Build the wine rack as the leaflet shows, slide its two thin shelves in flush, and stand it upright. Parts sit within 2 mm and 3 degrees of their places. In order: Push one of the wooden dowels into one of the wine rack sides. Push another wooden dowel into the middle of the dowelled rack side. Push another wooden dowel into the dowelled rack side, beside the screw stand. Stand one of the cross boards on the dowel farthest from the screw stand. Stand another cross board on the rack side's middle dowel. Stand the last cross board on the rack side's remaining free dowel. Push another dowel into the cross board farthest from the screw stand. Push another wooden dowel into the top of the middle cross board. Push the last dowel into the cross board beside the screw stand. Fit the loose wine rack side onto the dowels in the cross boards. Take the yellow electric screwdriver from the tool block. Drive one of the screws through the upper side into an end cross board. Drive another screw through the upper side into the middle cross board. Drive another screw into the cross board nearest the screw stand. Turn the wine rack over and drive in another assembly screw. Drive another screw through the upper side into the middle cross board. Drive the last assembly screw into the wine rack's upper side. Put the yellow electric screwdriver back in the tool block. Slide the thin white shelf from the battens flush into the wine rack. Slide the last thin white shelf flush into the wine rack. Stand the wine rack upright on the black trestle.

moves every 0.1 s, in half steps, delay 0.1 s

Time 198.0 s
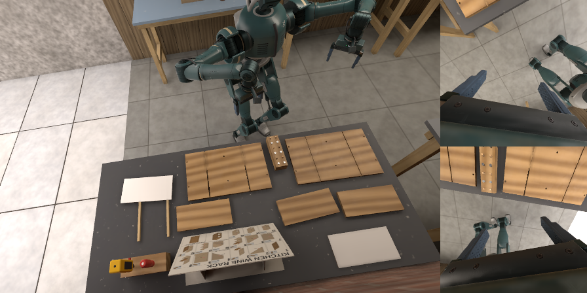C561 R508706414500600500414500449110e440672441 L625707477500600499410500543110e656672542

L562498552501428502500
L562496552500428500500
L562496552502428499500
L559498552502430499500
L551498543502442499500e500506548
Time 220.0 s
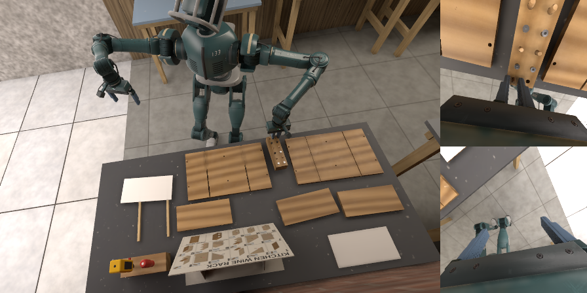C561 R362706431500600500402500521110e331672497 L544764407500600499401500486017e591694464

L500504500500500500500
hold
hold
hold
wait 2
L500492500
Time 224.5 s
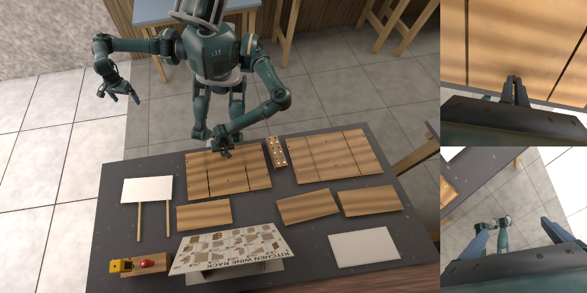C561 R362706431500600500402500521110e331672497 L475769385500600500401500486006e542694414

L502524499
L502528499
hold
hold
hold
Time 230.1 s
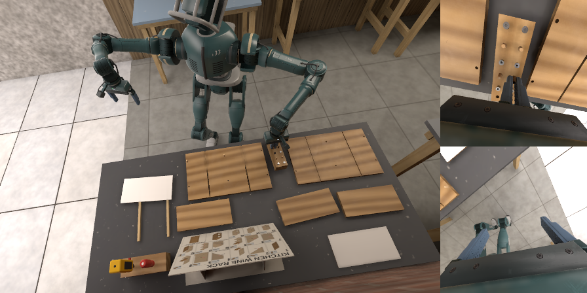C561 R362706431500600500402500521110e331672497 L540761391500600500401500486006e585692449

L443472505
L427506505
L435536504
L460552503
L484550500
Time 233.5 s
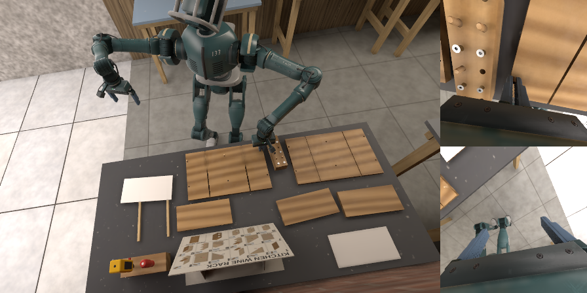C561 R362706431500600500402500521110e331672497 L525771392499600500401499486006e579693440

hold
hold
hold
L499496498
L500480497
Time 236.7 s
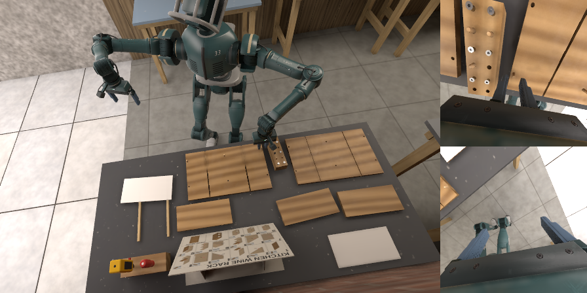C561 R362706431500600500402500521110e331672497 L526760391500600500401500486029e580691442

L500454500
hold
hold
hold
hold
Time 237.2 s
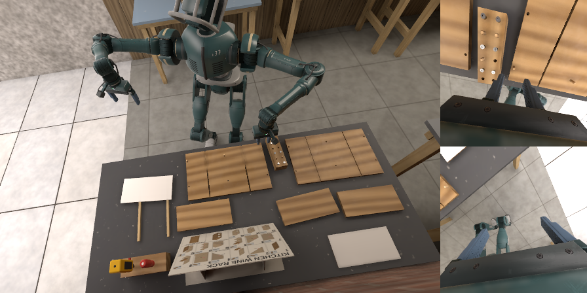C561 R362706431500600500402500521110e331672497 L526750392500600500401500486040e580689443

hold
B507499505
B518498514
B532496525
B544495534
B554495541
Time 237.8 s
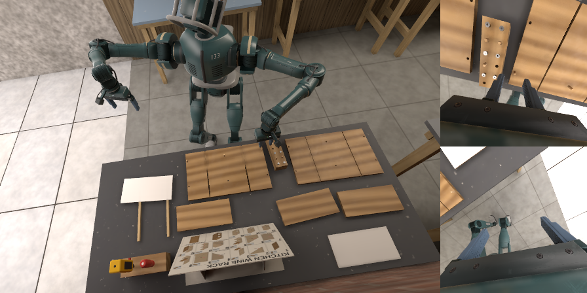C561 R363706421500600500402500517110e330672486 L528750388500600500402500482040e581689441

B561494546
B565494549
B566494551
B563494550
B559494546
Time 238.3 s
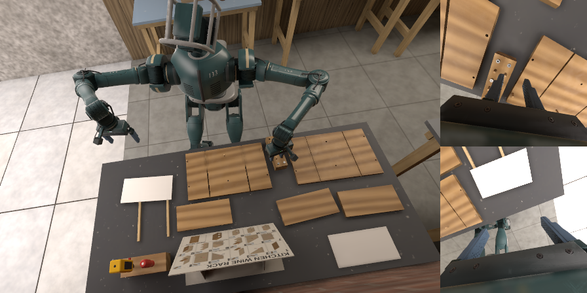C561 R372706370500600500400500499110e328672434 L541750368500600500407500464040e582689431

B552495540
B542496532
B530497524
L500498503 B517498513
hold
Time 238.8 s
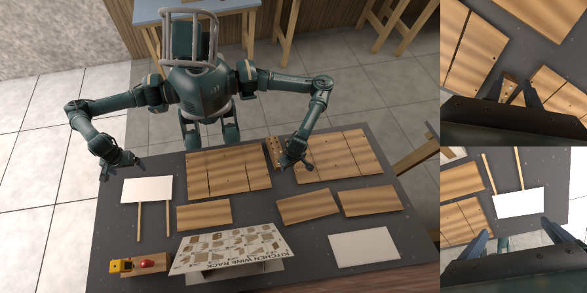C561 R384706338500600500401500487110e332672392 L551750356500600500412500453040e585689423

hold
hold
hold
hold
hold
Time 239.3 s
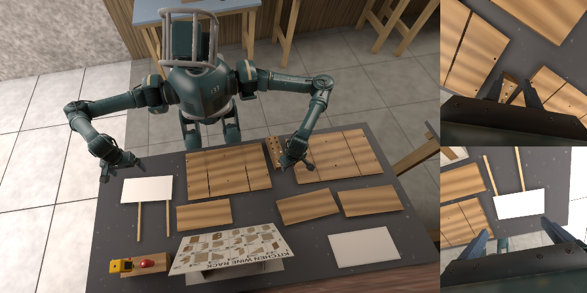C561 R384706338500600500401500487110e333672390 L551750356500600500412500453040e585689423

hold
R515510492502490499500 L476502503498502504497
R534522484502478499500 L447504506497504508494
R553534475503466497500 L417504509495508512500
R566540469503458497500 L400504510495510515495
R572544466505452496500 L390506511495512518500
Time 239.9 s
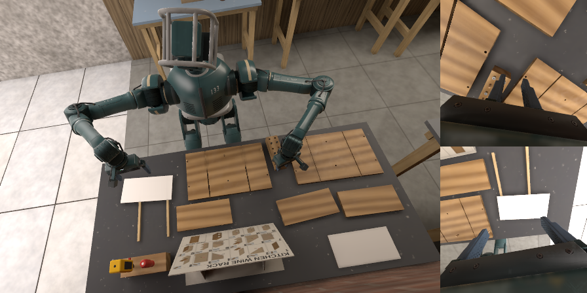C561 R390710335501600501404501473110e336672385 L542751357495600498411494456034e585690421

R572546466505452496500 L389506513495512518496
R572546466503452497500 L387506514495510518500e484496461
R570544468503454497500e554502450 L387506514495510518496e482498455
R572544466505454496500 L390506514495510518500e480506453
R570544465503454495500 L390504514495510518496e478510450
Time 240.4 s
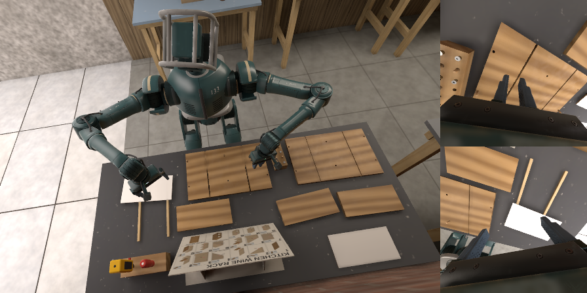C561 R409722327502600507424506435110e349673371 L513752361479598494409478465021e581690412

R569548466502452496500 L389506513495510518500e470510444
R569546466503452497500 L387504511495510518496e463510439
R570544468505454496500 L389504513493512519500e460514439
R572544466505454496500 L390504514493512519497e456516440
R569546466502454496500 L390504514495510518500
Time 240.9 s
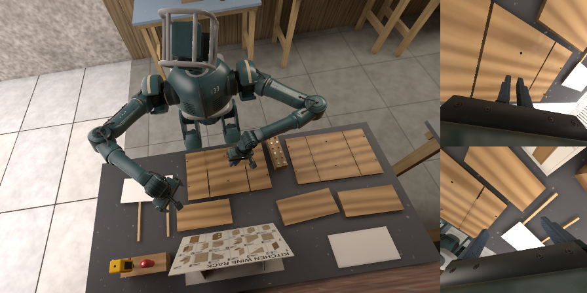C561 R427734318502599512458512410110e367676358 L484753364463593492411462475013e573693397

R569546466502452496500 L389504513495510518500
R569544466503452497500 L389502513493510519500
R567544468503454497500 L393504514495510518496
R557536471503462497500 L411504511495508515500
R542528479502472496500 L433502508496506511500e457516472
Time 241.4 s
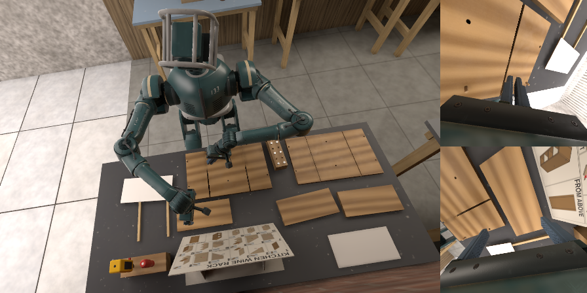C561 R445746310499599516499516401110e390685351 L455754368448585492416447486002e557699381

R522514489500484497500 L463500503498504507500e477506486
L487500501e493500495
hold
hold
hold
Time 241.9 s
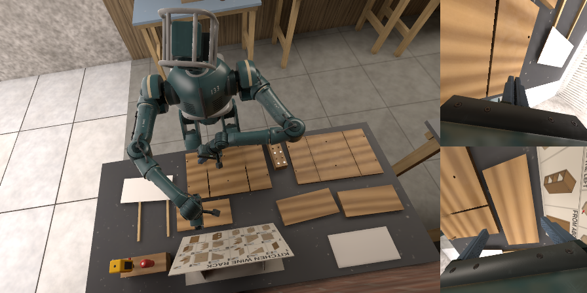C561 R451750307498598517512517402110e398688350 L446754369443582493419443489002e551701378

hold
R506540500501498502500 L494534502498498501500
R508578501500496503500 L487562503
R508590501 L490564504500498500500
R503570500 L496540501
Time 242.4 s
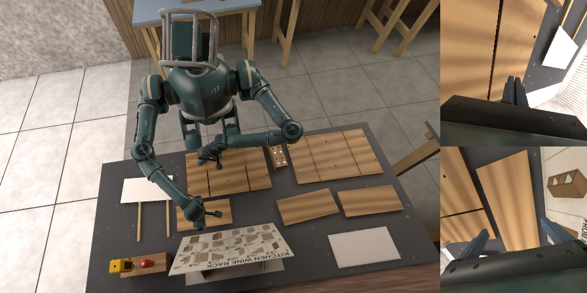C561 R452760307497598517514518402110e400692350 L444762370443582492419442489002e550706378

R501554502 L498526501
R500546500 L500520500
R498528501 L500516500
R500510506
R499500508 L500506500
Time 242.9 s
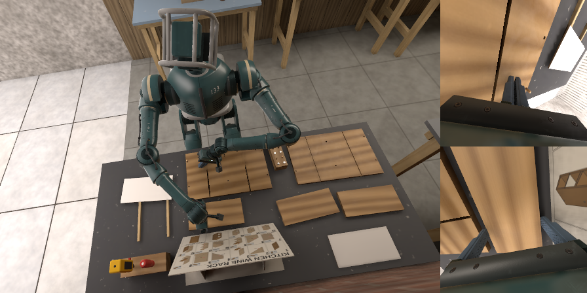C561 R452771307497598517514517402110e402700351 L444768370443582492419442489002e549711378

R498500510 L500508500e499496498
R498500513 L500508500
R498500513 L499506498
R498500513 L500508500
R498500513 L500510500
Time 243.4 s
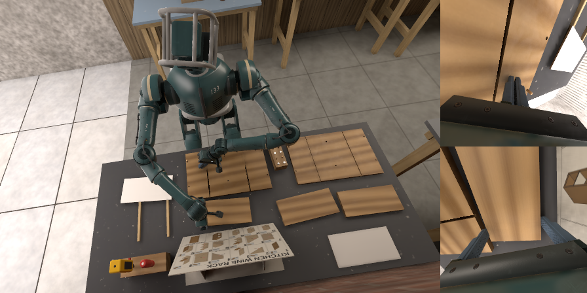C561 R452771310497599517514517402110e399699350 L444770370443582492419442489002e549711378

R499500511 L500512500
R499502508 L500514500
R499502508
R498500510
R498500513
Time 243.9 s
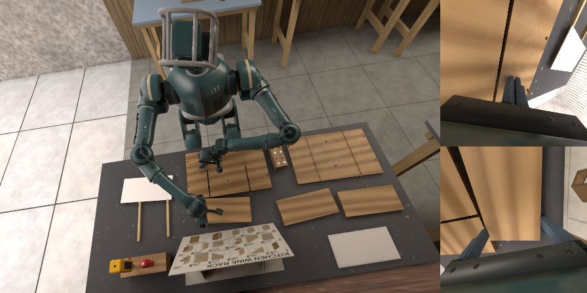C561 R452771312497599516514516402110e397698350 L444770370442581492420442489002e549711378

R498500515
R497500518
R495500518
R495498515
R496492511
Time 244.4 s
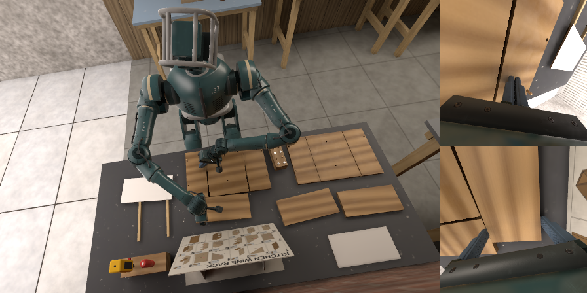C561 R452771314498599515514515402110e394697350 L444770371442581492420442489002e549711378

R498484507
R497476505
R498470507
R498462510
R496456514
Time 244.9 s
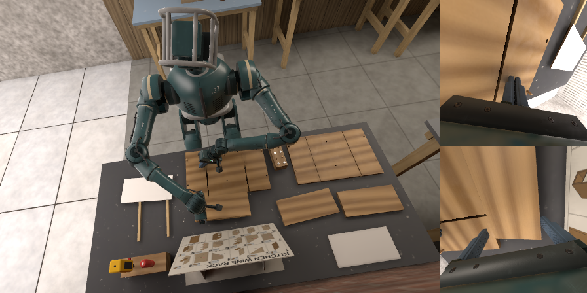C561 R452765315497599516514516402110e393695350 L444770371442581492419442489002e549711378

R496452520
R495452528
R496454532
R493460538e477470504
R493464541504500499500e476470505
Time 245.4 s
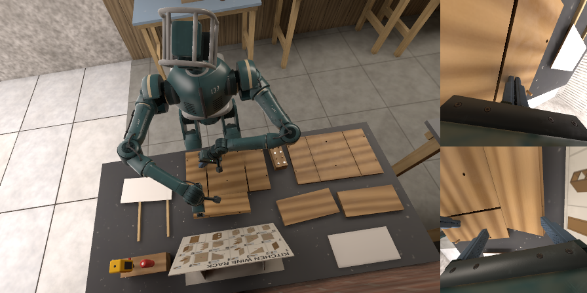C561 R451753321497599516514516402110e389688351 L444770371442581492419442489002e549711378

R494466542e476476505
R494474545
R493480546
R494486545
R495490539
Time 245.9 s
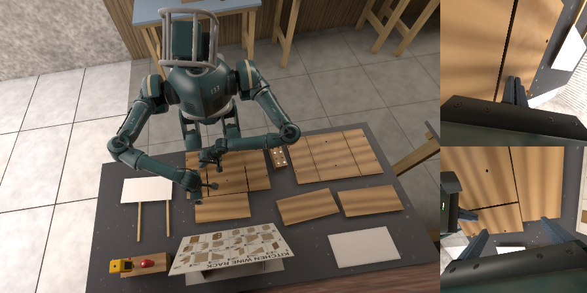C561 R449746333498599517514517402110e381683353 L444770371442581492419442489002e549711378

R495492534
R496494525
R499498517 L500510494
R498496507 L499492496
R500488500500500500493 L502470496
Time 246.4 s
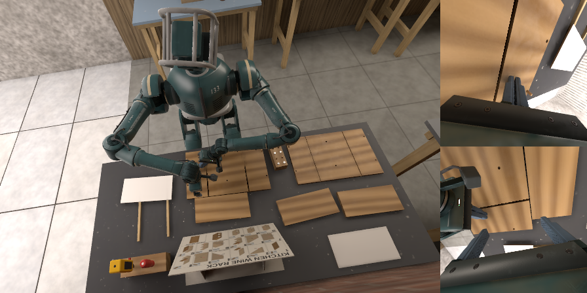C561 R448744340498599517514517402110e378681354 L444770371443582492419442489002e549711378

R501480492497500500500 L508436501
R504478486494500500482 L522418504e525442504
R504484478492500499500 L541420507
R503490473490498498484 L556428509
R503492470489498499500 L566432511
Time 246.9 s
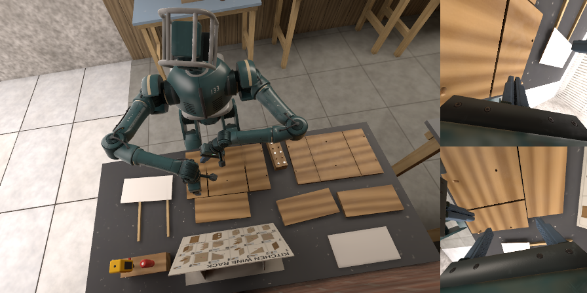C561 R448740337498599512514513402086e378679354 L450753371443582491419442488002e554701379

R505492469489500499485 L569434512
R505494469489500499500 L567434510
R503494470487500498491 L565436510
R503494476490500498500 L553446509
R503496482493500498500 L539460508
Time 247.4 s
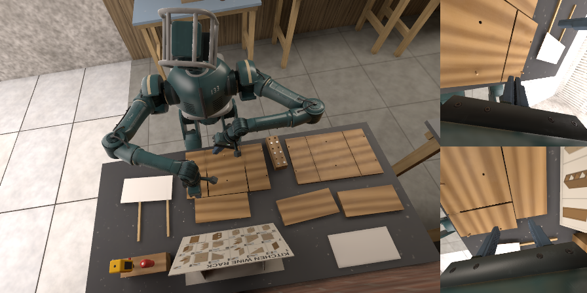C561 R449738329499600502514502401060e379677354 L467736373443582491419442488002e570691394

R501498489 L521478503
hold
L500500500
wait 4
R501502502
hold
hold
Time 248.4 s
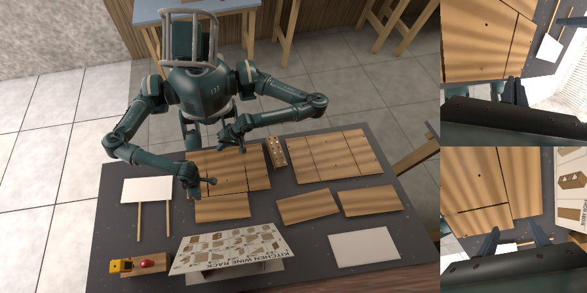C561 R450737327500600500514500401060e379677354 L471732374443582491419442488002e574689399

hold
R529516488506502500516 L497530497e496508495
R561530476513502502533 L496560495500502500500e493520492
R579540468515502502500 L495576494
R577538470515500502536 L495574494
R574536469515500502500 L493572495
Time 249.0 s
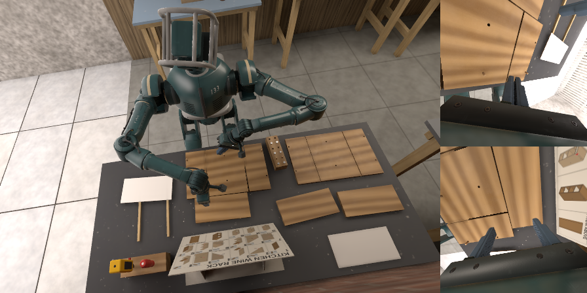C561 R460743323499600508513508401083e392681351 L470742373443582492419442489002e574693398

R570536471513502502500 L495568497500502500500
R547524480508502501500 L497544500
R517508493 L500516500
hold
hold
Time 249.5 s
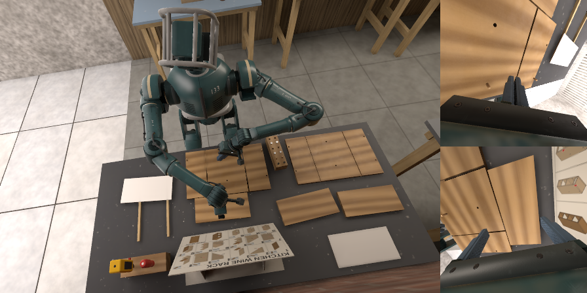C561 R474750318497598518512518402110e414689352 L469755373443582493419442490002e572700397

L500500500
hold
R500500500
hold
R502506499 L500506500
R501540492 L497534500500502500500
R501576486498502501500 L497562500e489526494
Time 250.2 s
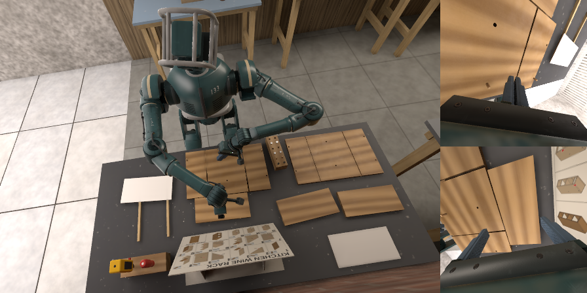C561 R474750318498598518512518402110e414689352 L469755373443582492419442490002e572701397

R501586486 L499560498502502499500
R501572492499502498500 L499540498
R499556496 L500528500
R499546498 L500522500
R500528500 L500514500
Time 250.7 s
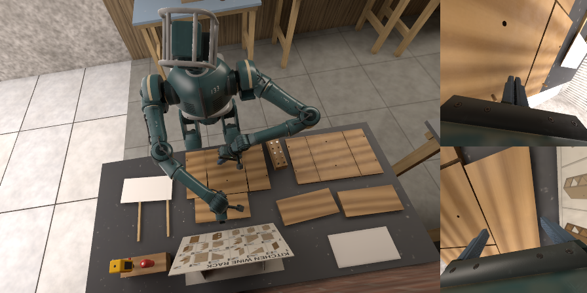C561 R474768315498598517511517402110e417699353 L468767373443582494418443491002e571706396

L500508500
R500500500 L500506500
L502508499
L500508500
L500508500
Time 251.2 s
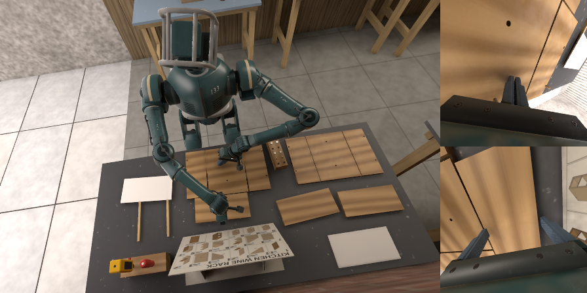C561 R474771316498599517511517402110e418701353 L469770373443582494418443491002e570708396

L500512500
L500516500
L500518500
hold
R500502503 L500520500
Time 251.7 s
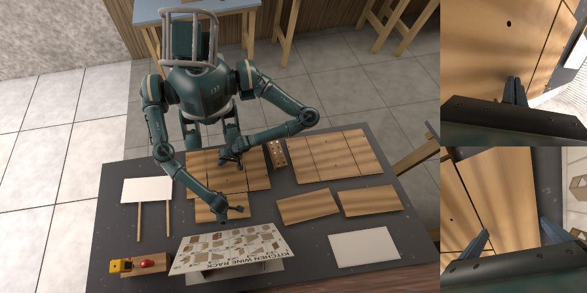C561 R474771316498599517511517402110e418701353 L469770373443582494419442491002e570708396

R499500508
R498500510
R498500510
R499502511
R499500511
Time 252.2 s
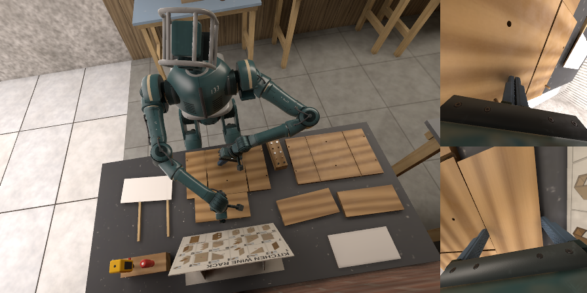C561 R474771318498599517511517402110e415701353 L469770373442581494419442491001e571708396

R501496510
R501490510
R499484508
R501476510
R499470511
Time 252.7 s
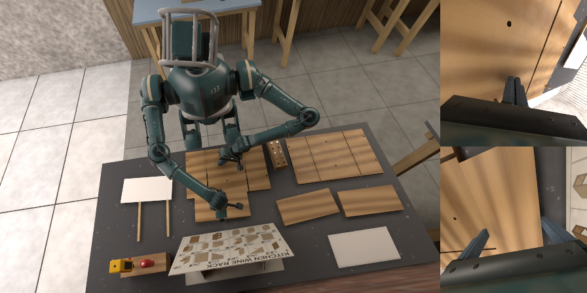C561 R473769318499599515511515402110e414699352 L469770373442581494419442491001e571708396

R499464514
R499458520
R500452524
R499452533
R498456537
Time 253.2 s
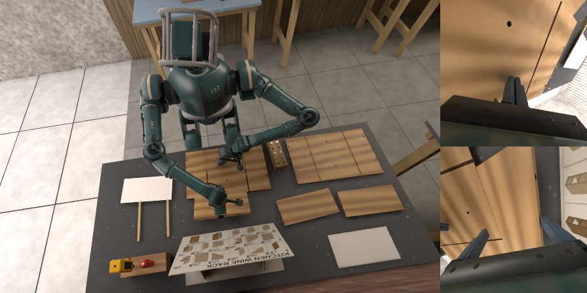C561 R473759320499599515511515402110e411693351 L469770373442581494419442491001e571708396

R497462542e477466499
R497466548e477470499
R498472552
R495478555
R495488555
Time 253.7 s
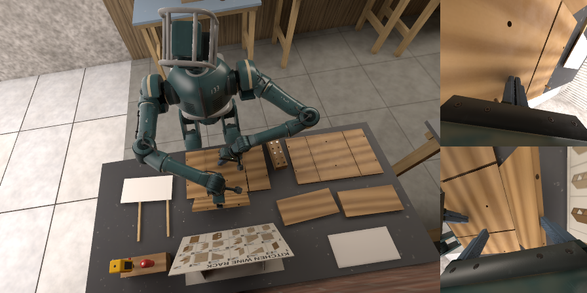C561 R472748329498599514511514402110e404685351 L469770373442582494419442491002e571708396

R495494552
R495498549
R497502542
R498504531
R499506520 L499516498
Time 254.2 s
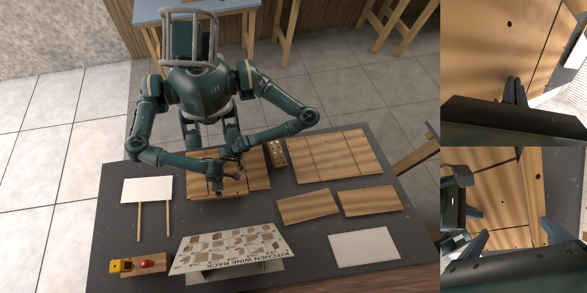C561 R471744341498599514511514402110e399681351 L469770373442582494419442491002e571708396

R499502511 L499498498
R501496504506500500493 L500474500
R502486496503500500500 L508440501
R502478487497500500486 L521418503e521452518
R501482477492500499500 L541420507e533444538
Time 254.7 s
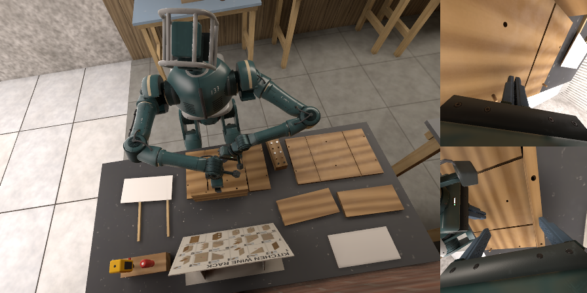C561 R471742343498599516510516402103e398681351 L469764373443582494419443491002e572705397

R502490472490500498485 L558428508e541456559
R503494470489500499500 L566432509e546464574
R503492470489500499485 L566432509
R503492470489498499500 L566434509500502500500
R502494469489500499490 L565436507
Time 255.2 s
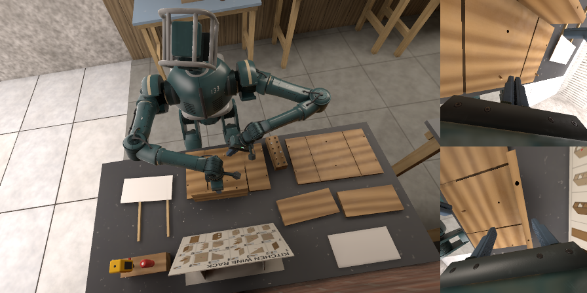C561 R472739336499600507511507401070e399678352 L483745375443582493418443490002e582694412

R502496475490500498500 L555446508
R503496482493500498500 L539460505
L521478503
R500500497
R499502498498500501500
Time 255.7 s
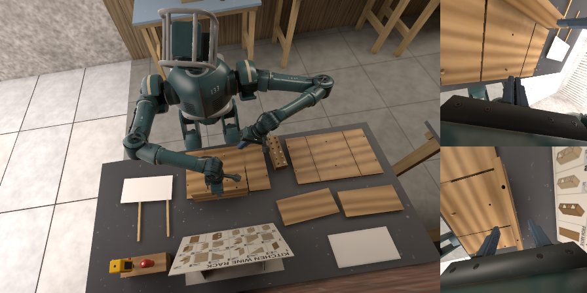C561 R472738331500600500511500401060e399677352 L496732376443582493418443491002e586691425

hold
hold
R501500502
hold
hold
